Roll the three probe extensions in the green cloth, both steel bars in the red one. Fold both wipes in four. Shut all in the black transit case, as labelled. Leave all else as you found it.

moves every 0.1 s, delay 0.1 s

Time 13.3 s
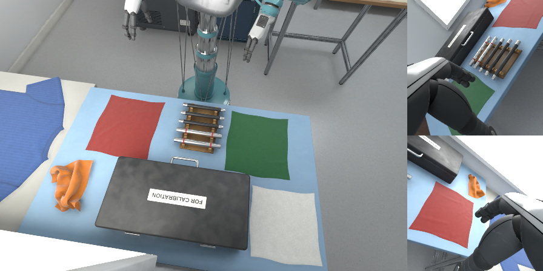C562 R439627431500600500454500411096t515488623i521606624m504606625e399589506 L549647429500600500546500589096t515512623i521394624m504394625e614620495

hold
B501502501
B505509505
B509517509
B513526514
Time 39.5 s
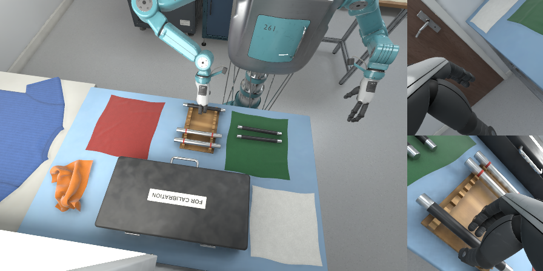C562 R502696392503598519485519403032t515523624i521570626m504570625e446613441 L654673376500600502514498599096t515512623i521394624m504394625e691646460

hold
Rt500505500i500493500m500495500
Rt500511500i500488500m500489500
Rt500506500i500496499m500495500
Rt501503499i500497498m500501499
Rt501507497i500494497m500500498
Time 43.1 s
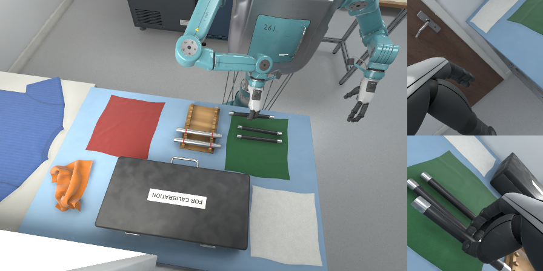C562 R557689376501600503484503401010t516536623i521560625m505561624e488629401 L654673376500600502514498599096t515512623i521394624m504394625e691646460

R527509493e531493485
R521517495498500501500e527495489
R511522498e518502496
R503523499
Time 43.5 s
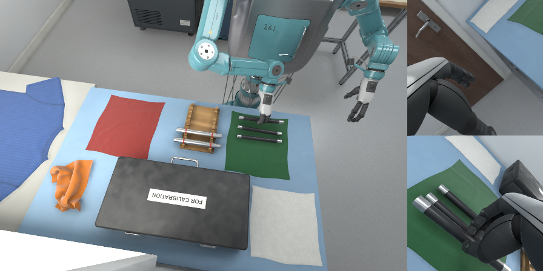C562 R566695373499600500484500401010t516536623i521560625m505561624e500628396 L654673376500600502514498599096t515512623i521394624m504394625e691645460

R500519500
R500513500
R500506500
Rt502515495i499489496
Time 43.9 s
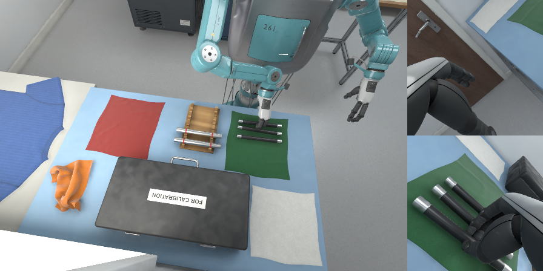C562 R566701373500600500484500401010t516536623i521560625m505561624e501630397 L654673376500600502514498599096t515512623i521394624m504394625e691645460

Rt502510497i499491497m499497499
Rt502508498i499493498
Rt501505499i500496499m500499500
Rt501502500i500499500m501500500
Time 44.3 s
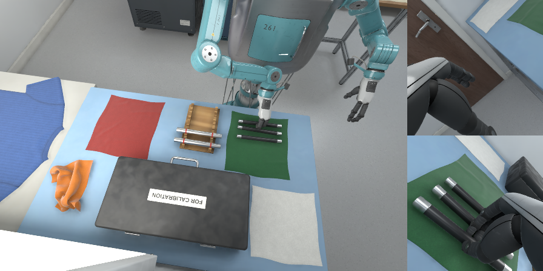C562 R567701373500600500484500401011t516535624i521560625m504561624e501630397 L654673376500600502514498599096t515512623i521394624m504394625e691645460

Rt500501500i500501500
Rt500500499i500501500m500501500
Rt500499499i500502500m500502500
Rt500498500i500502500m500503500
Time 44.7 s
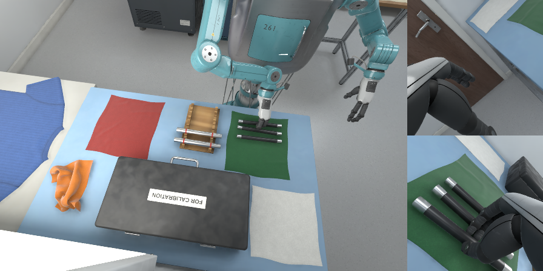C562 R567701373500600500484500401014t515533623i521562625m505562624e501630397 L654673376500600502514498599096t515512623i521394624m504394625e691645460

Rt500497500i500503500m500504500
Rm500504500
Rm500504501
hold
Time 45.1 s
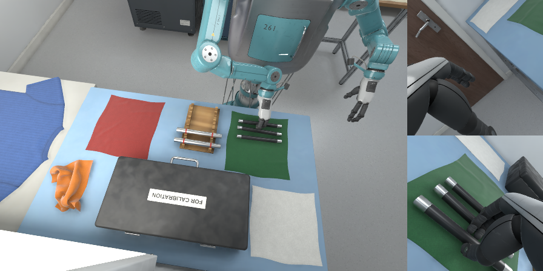C562 R567701373500600499484499401019t515531623i521565625m505565624e501630397 L654673376500600502514498599096t515512623i521394624m504394625e691645460

hold
hold
R500497500
R500492500
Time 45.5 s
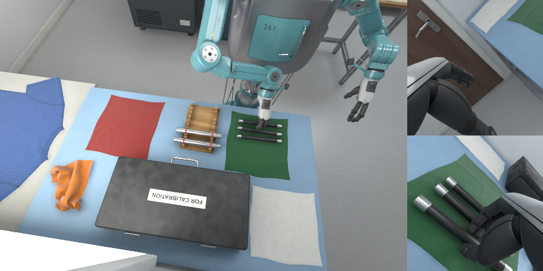C562 R567701373500600500484500401020t515531623i521565625m505567625e501630397 L654673376500600502514498599096t515512623i521394624m504394625e691645460

R500486500m500499500
R499481500t500498501i500501500m500499500
R496477501t500497501
R493476502i500501500
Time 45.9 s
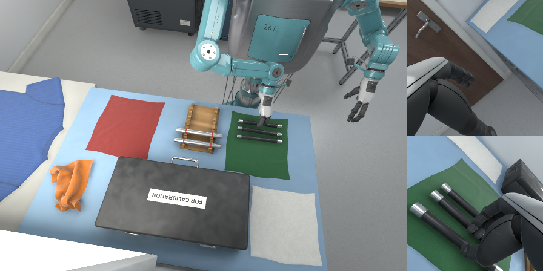C562 R566693373500600500485500401022t515529624i521565625m505566625e499626396 L654673376500600502514498599096t515512623i521394624m504394625e691645460

R489476504
R486477505
R486480505
R488483504
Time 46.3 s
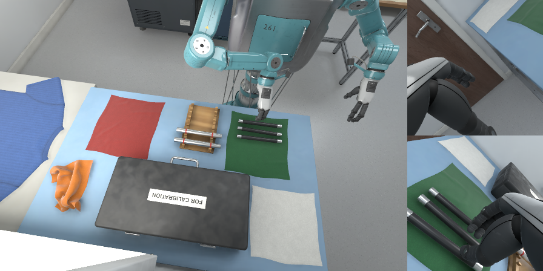C562 R561683375500600500484500401023t515528624i521566625m505566625e493621395 L654673376500600502514498599096t515512623i521394624m504394625e691645460

R492488504
R494491502
hold
R499499500
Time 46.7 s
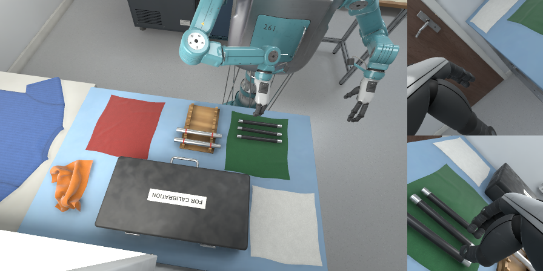C562 R558679376500600500484500401023t515528624i521566625m505566625e490618395 L654673376500600502514498599096t515512623i521394624m504394625e691645460

hold
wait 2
R500502503502501498500
R501505507505503496500
R502509512508505493500e495503503
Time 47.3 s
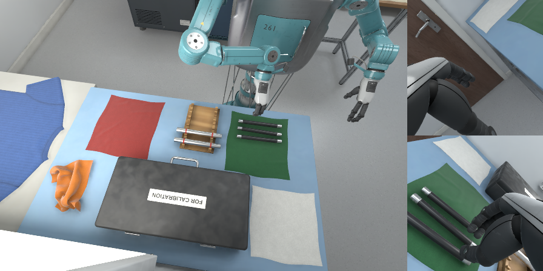C562 R558680378503600503482504402023t515528624i521566625m505566625e489619396 L654673376500600502514498599096t515512623i521394624m504394625e691645460

R503511517511507491500e493501503
R504512523515510488500e491502505
R505513529519514486500e489504506
R506512534523518484500e487504508
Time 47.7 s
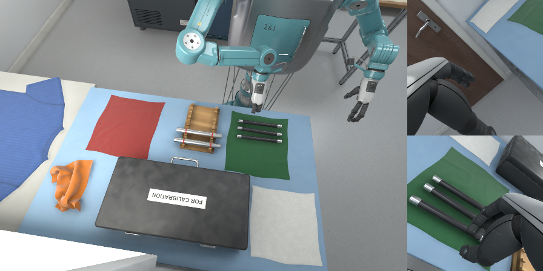C562 R561685388522595522471528409023t515528624i521566625m505566625e485620398 L654673376500600502514498599096t515512623i521394624m504394625e691646460

R508510537526522483500e485505509
R511505540530527482500e484505511
R513499542533531482500e483505512
R514492541537535483500e482504514
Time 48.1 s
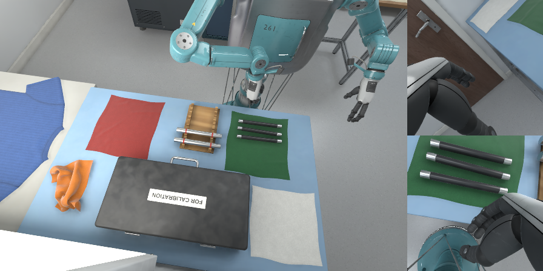C562 R567687406558570543455571445023t515528624i521566625m505566625e479623403 L654673376500600502514498599096t515512623i521394624m504394625e691645460

R515486537541540484500e481505516
R517479531544544486500e480504517
R517473523548547488500e480504518
R517468513552548489500e480504519
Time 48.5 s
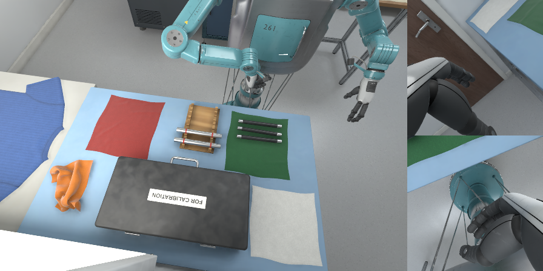C562 R575677419593529524465589529023t515528624i521566625m505566625e471625410 L654673376500600502514498599096t515512623i521394624m504394625e691646460

R516465501554549490500e481504520
R515463488555548490500e483505521
R512463476555547488500e485506521
R508465464554546486500e487508520
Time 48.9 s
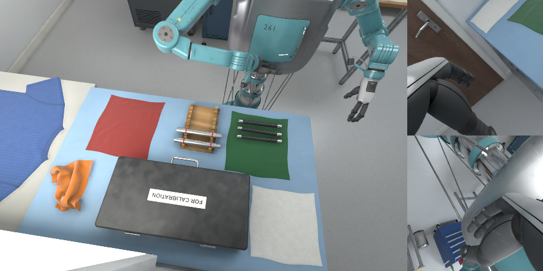C562 R582661413594516470523536590023t515528624i521566625m505566625e464626418 L654673376500600502514498599096t515512623i521394624m504394625e691645460

R502469454550545484500e490510520
R495475447546544484500
R487483443542543485500
R480492444538541486500e498515518
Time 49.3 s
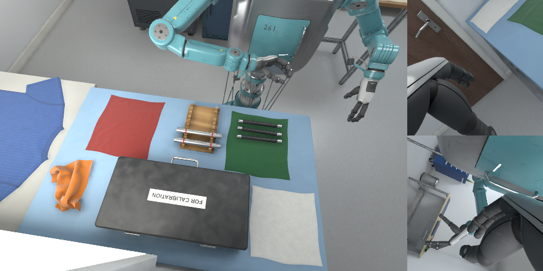C562 R579651389565534432576468557023t515528624i521566625m505566625e460630425 L654673376500600502514498599096t515512623i521394624m504394625e691646460

R473503449535540489500e500517518
R468513458534537493500e500516517
R465521470533533496500e501515515
R465527481531530499500e501514514
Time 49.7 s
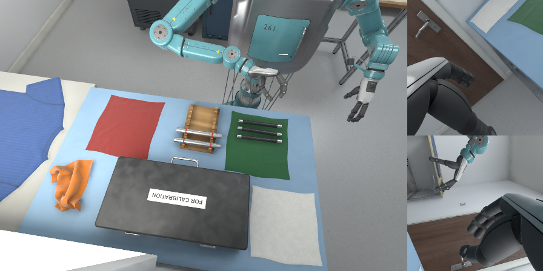C562 R564657371532565431583446487023t515528624i521566625m505566625e460635432 L654673376500600502514498599096t515512623i521394624m504394625e691646460

R467531493530526501500e502512513
R470531503530522502500e502510513
R472529510528518503500e502509512
R476526515525515503500e501508510
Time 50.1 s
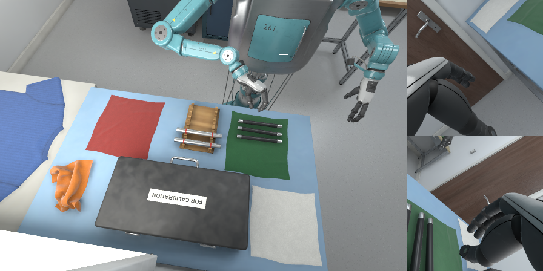C562 R550671373511591459572464440023t515528624i521566625m505566625e461640437 L654673376500600502514498599096t515512623i521394624m504394625e691645460

R480522518523512503500e501507509
R484518519520509503500e501505507
R487514519517506503500e501504506
R490511516514505503500e500504505
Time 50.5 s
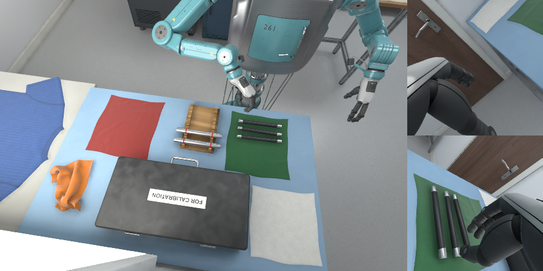C562 R542679382504599488563488423023t515528624i521566625m505566625e461642441 L654673376500600502514498599096t515512623i521394624m504394625e691646460

R493507512510503502500e501502503
R496504508506502501500e500501502
Re500501501
hold
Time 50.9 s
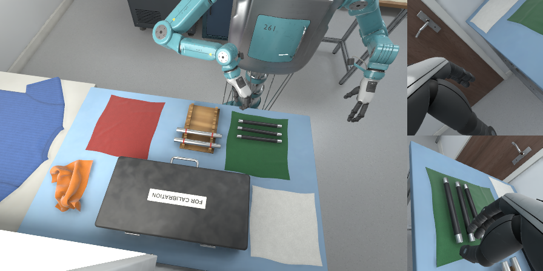C562 R540682386502600498560497420023t515528624i521566625m505566625e461643442 L654673376500600502514498599096t515512623i521394624m504394625e691646460

hold
R500501500 L497502499t500499500i500501500
R500502500 L494504498500501500500t500498501i500502501m500503500
R500504500 L490506496t500493502i500505502m500505500
R500505500 L487508495500502500500t500495501i500505501m500502500
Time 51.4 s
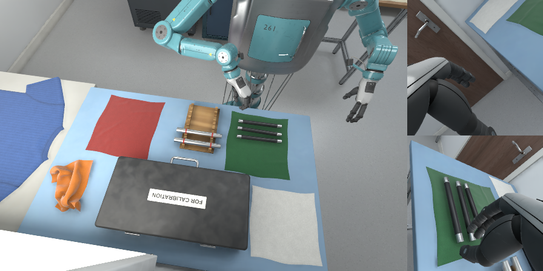C562 R540682386502600497560497420023t515528624i521566625m505566625e461643442 L652675376500600502514498599096t515510624i521396625m504395625e691647459

R500505500 L483510494500502500500t500498501i500503501
R500506500 L481511493499502500500t500494501i500502500m500501500
R500506500 L480512493499503500500t500499500i500496499m500502500
R500506500 L480513493t500497500i500501499m500508500
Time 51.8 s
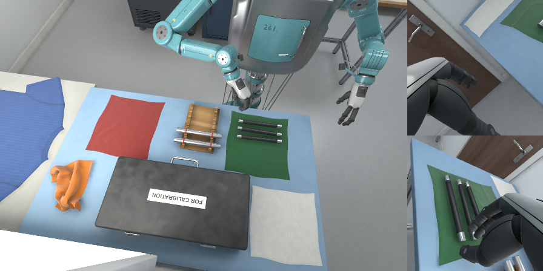C562 R540685386502600498560497420023t515528624i521566625m505566625e461644443 L645679373500600501517499598089t515504625i521402626m504398625e688651454

R500506500 L480512493500502501500t500498499i500502499m500505500
R500507500 L480512494499503501500t500495499i500505499m500506500
R500507500 L480511495499503500500t500497500i500504500m500505500
R500506500 L479510497499504500500t500495500i500506500m500507500
